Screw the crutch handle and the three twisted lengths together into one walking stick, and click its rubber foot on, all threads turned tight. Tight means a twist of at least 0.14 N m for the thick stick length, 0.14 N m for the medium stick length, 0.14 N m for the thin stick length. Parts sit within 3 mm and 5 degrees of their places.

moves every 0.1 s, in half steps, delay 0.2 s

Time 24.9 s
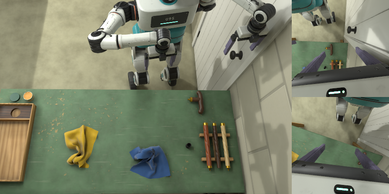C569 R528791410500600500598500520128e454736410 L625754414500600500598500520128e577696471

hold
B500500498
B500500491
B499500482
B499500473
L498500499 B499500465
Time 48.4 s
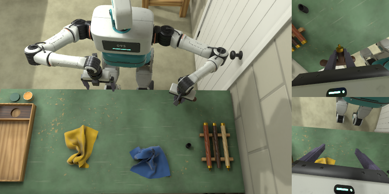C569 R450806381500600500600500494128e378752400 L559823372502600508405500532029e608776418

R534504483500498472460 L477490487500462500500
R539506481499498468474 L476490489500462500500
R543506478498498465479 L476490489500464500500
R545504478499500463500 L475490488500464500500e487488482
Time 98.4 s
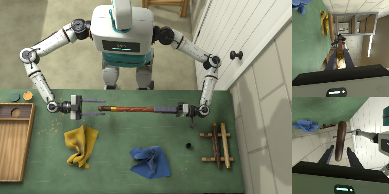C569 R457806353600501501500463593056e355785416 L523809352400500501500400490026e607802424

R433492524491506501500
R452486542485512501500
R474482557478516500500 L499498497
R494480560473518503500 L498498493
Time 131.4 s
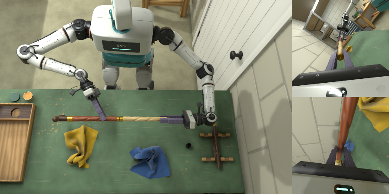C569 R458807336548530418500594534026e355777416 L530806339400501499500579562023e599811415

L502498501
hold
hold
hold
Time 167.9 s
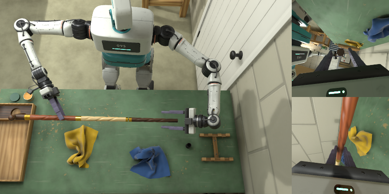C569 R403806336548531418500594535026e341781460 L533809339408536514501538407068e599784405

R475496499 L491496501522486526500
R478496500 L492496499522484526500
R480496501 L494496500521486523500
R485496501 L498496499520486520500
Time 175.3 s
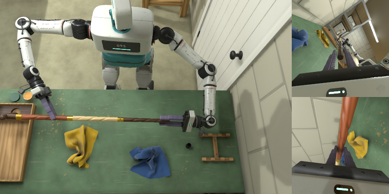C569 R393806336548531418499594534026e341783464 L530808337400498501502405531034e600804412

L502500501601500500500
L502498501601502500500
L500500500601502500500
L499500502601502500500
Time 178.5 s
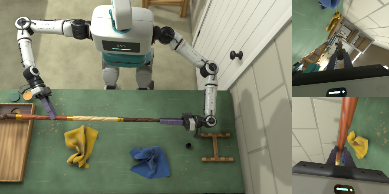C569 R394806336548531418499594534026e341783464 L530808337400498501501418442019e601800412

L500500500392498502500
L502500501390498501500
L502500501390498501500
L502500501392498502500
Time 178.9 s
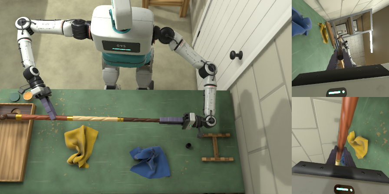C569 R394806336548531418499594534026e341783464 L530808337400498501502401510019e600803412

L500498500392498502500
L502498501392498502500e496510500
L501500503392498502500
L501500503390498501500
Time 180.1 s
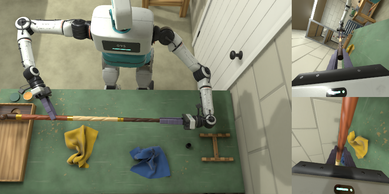C569 R394806336548530418499594534026e341783464 L530808337400498500499584554019e595815412

hold
hold
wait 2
L500500500542502501500e508486501
L500500500585502500500
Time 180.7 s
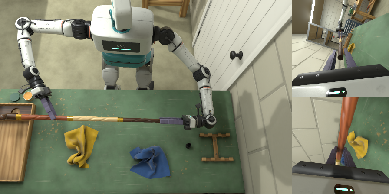C569 R393806336548531418499594534026e341783464 L531808337400498500499589546033e594815412

L500500500599502499500
L499498502601502500500
L499500502601502498500
L502500501601502498500
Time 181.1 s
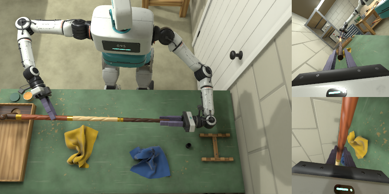C569 R393806336548531418499594534026e341783464 L530808337400498501499555583033e596812412

L500500500601502500500
L500500500601502500500
L502500501601502500500
L502498501601500500500
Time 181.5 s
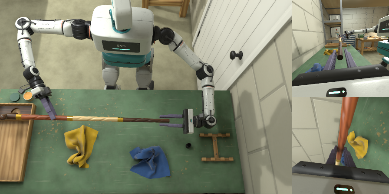C569 R393806336548531418499594534026e341783464 L530808337400498501501490600033e598809412

L500500500601502498500
L500500500601502498500e507478498
L500500500601502500500
L501498503599502499500
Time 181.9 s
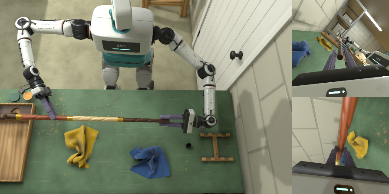C569 R394806336548531418499594534026e341783464 L530808337400498501502418557033e599805412

L502500501601502500500
L500500500601502498500
L500498500601502500500
L499500502601502500500
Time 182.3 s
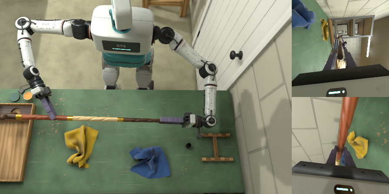C569 R393806336548531418499594534026e341783464 L530808337400498501502401483033e601802412

L499500502601502498500
L500498500600502497500e504480500
L502498501599502499500
L502500501601502500500
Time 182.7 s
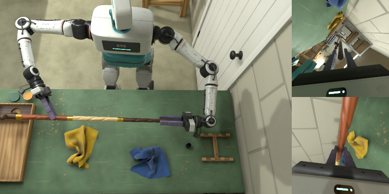C569 R393806336548531418499594535026e341783464 L530808337400498501501442419033e601799411

L500500500601502500500
L500500500601502500500
L500500500601502500500
L500500500601502498500
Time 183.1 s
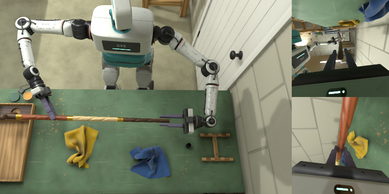C569 R394806336548531418499594535026e341783464 L530808337400498501499514401033e602796411

L500498500601502498500e501480496
L499498502601502500493
L501500503601502500500
L502500501594502500480
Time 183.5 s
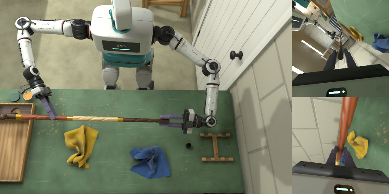C569 R393806336548531418499594534026e341783464 L530808337400498500498580439033e602793410

L500500500558502501500
L500500500511500500500
L499500502455500500500
L499500502412498501500
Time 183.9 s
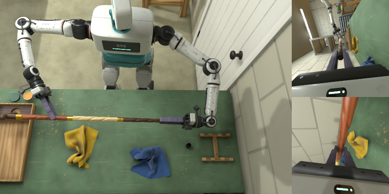C569 R393806336548531418499594535026e341783464 L530808337400498501498600498020e602791410

L500500500395498501500
L500500500392498502500
L500500500392498502500e498508499
L499498502392498502500
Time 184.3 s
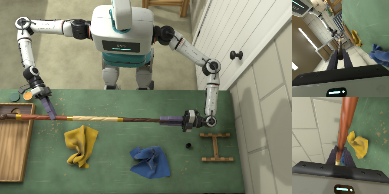C569 R393806336548530418499594534026e341783464 L530808337400498500498585447020e602793410

L499498502390498501500
L499500502390498501500
L500500500392498502500
L500500500393498500500
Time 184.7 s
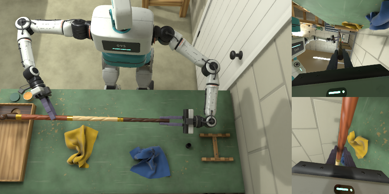C569 R393806336548530418499594534026e341783464 L530808337400498500499518402019e602795411

L499498502393498500500
L499500502392498502500
L500500500390498501500
L500500500392498502500e497508501
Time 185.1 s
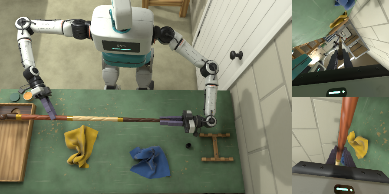C569 R393806336548530418499594534026e341783464 L530808337400498500501441420019e601799411

L499500502393498500500
L499498502391498499500
R502496501499502497500 L500500500390498501500
L500500500392498502500
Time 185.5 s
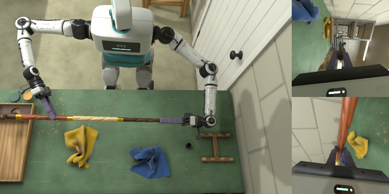C569 R394806336548531418499594534026e341783464 L530808337400498500502402479019e601801412

L499500502393498500500
L499500502393498500500
L500500500392498502500
L500500500390498501500
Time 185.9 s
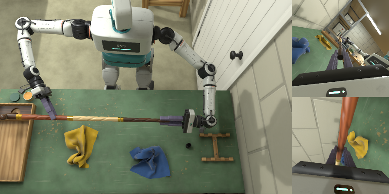C569 R394806336548530418499594534026e341783464 L531808337400498500502418558019e600805412

L499500502390498501500e494512498
L499500502393498500500
L500498500393498500500
L500500500393498500500
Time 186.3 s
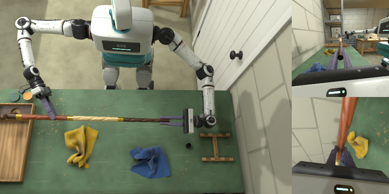C569 R394806336548530418499594534026e341783464 L531808337400498500501488599019e598809412

L500500500392498502500
L499500502399498500514
L499500502436498499500
L500500500478500500500
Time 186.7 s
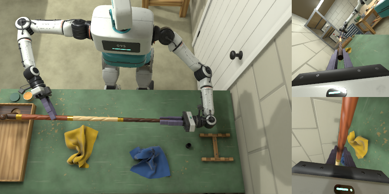C569 R394806336548530418499594534026e341783464 L531808337400498500499564577019e596813412

hold
L500498500500500500500
hold
hold
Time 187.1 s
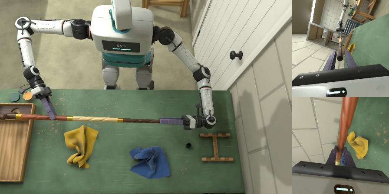C569 R393806336547531417499594534026e341783464 L530808337400498501498588547033e594815412

hold
hold
L500500500545502500500
L500500500592502499500
L500500500608502498500e516476504
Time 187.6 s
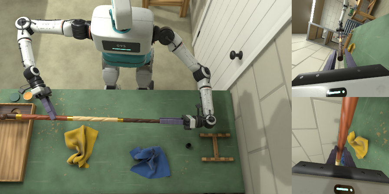C569 R394806336547531417499594534026e341783464 L530808337400498501499586551034e595815412

L501500503607502500500
L502500501607502500500
L500498500608502498500
L500500500608502498500
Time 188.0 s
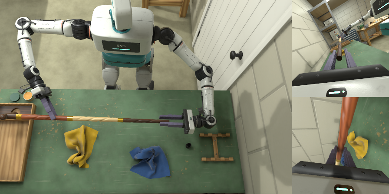C569 R394806336547531417499594534026e341783464 L530808337400498501500522597034e597811412

L500500500607502500500
L502500501610500499500
L501500503610502499500
L499498502607502500500e507480498
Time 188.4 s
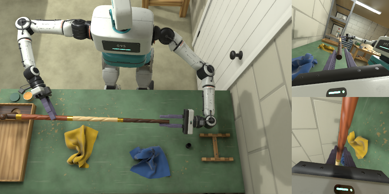C569 R394806336547531417499594534026e341783464 L530808337400498501502443582034e599807412

L500500500607502500500
L500500500608502498500
L500500500608502498500
L502498501608502498500
